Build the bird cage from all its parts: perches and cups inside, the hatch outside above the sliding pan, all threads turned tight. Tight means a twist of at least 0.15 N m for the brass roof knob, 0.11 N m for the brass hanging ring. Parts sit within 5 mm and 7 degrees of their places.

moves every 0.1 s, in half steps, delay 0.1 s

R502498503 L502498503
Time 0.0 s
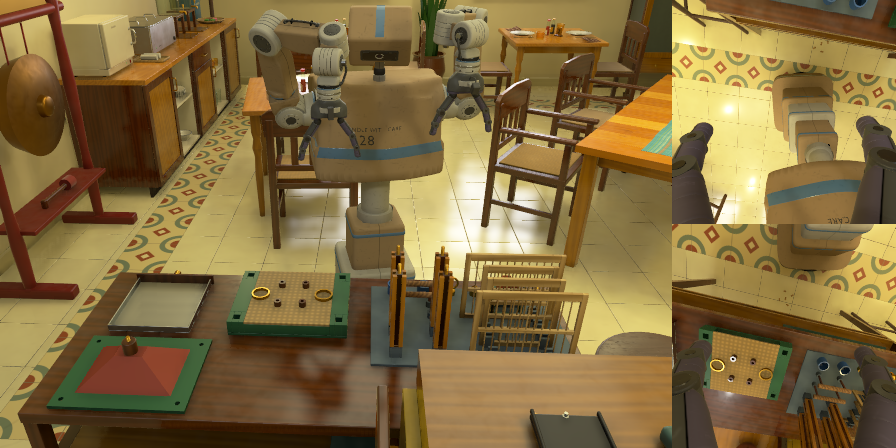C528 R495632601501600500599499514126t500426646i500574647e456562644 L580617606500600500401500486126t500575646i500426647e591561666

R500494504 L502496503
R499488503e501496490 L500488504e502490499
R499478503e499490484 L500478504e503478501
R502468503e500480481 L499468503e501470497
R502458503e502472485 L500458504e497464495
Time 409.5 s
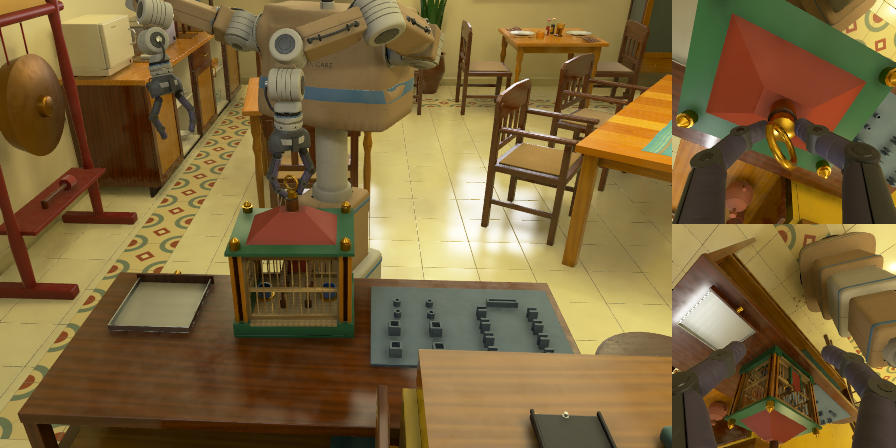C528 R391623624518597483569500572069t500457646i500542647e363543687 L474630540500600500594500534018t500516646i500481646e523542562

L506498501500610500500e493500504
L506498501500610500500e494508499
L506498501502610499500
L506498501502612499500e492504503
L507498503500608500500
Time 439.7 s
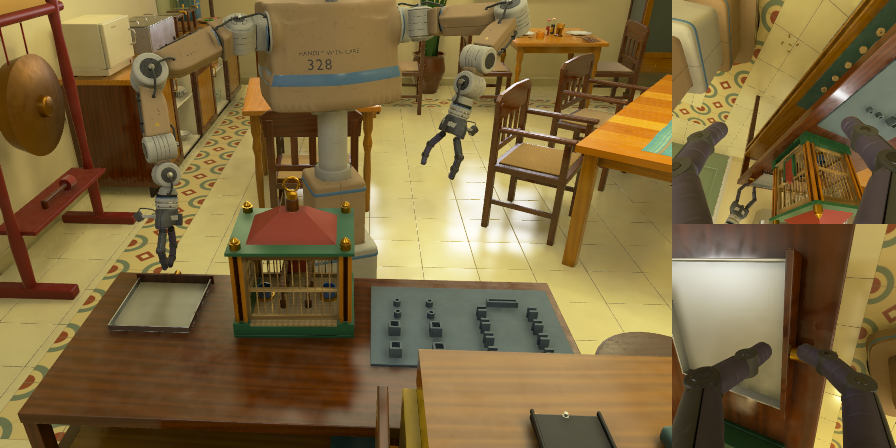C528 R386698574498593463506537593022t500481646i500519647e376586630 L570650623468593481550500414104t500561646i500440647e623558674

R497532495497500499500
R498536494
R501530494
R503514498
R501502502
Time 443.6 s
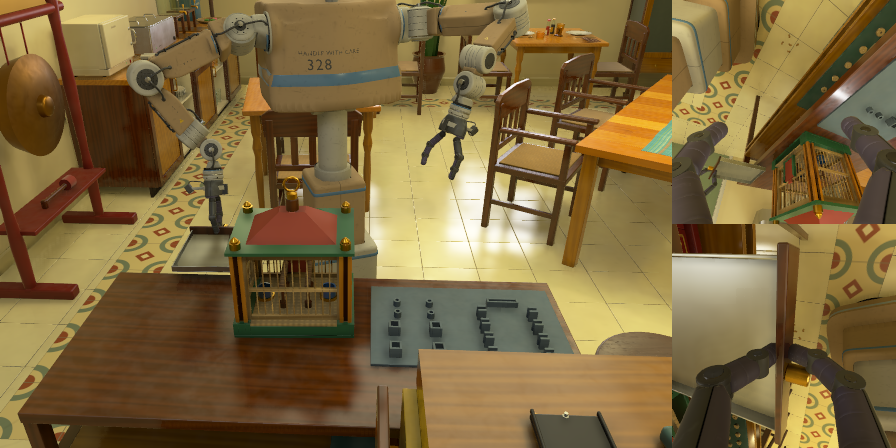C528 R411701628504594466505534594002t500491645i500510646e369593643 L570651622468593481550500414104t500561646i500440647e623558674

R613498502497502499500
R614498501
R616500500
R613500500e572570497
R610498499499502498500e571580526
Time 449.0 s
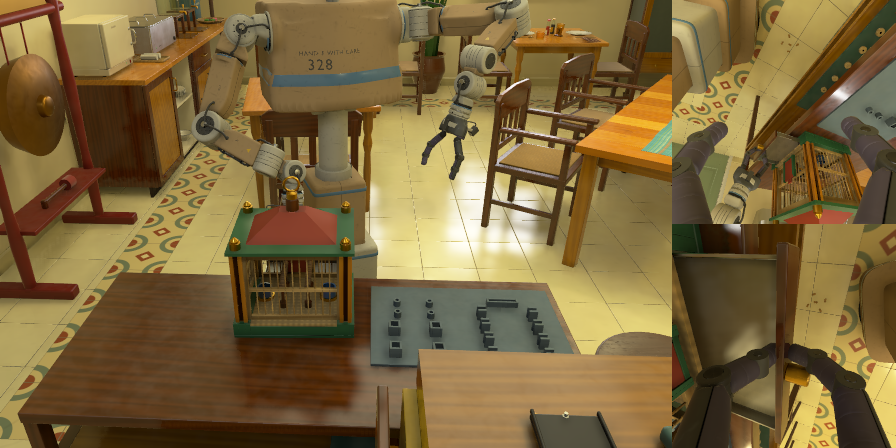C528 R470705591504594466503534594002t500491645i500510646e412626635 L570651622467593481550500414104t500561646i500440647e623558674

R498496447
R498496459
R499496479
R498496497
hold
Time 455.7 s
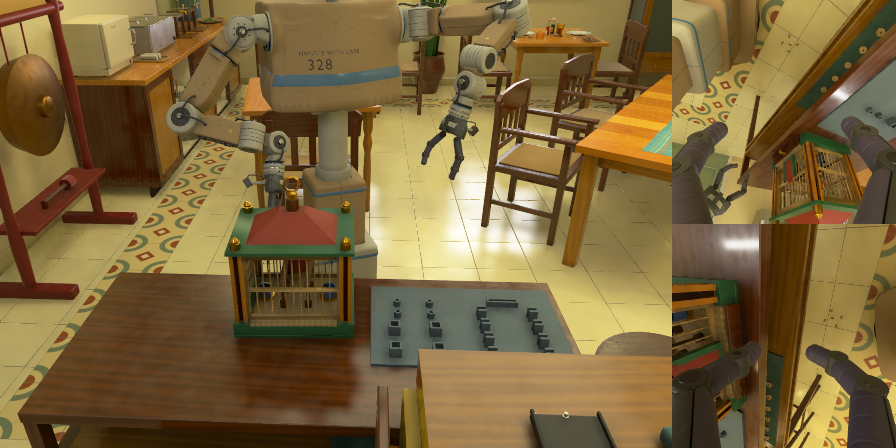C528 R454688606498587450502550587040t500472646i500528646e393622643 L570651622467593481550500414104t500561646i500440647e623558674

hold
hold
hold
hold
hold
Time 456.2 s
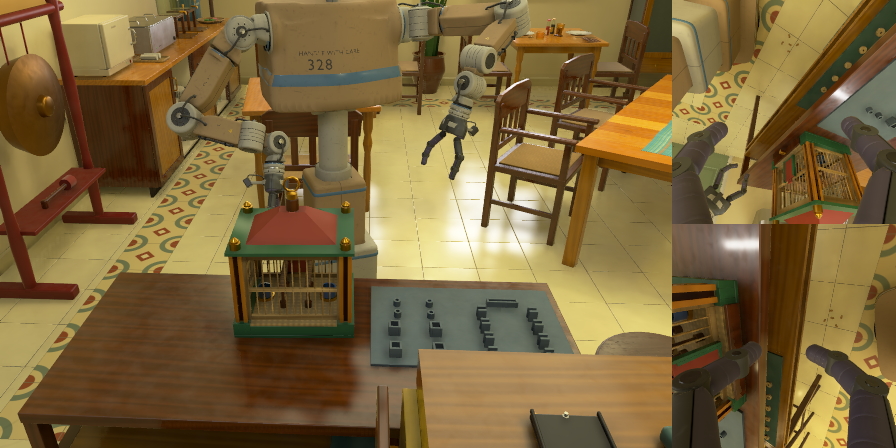C528 R454688606498587450502550587040t500472646i500528646e393622643 L570651622467593481550500414104t500561646i500440647e623558674

done
